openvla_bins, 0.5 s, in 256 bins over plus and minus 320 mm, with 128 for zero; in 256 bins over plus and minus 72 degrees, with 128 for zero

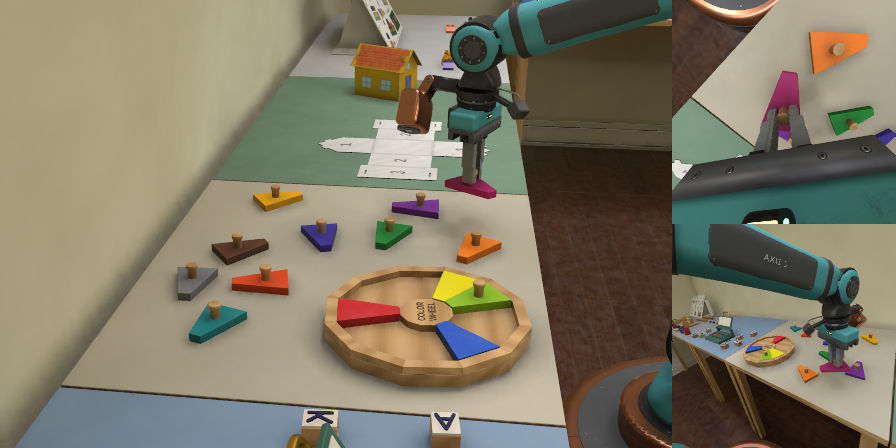R 233 -86 1513, 0 91 41, -55 34 -76, 16. Camera 632, 0 -91 -41

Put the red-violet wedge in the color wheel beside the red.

105 148 83 128 86 113 0
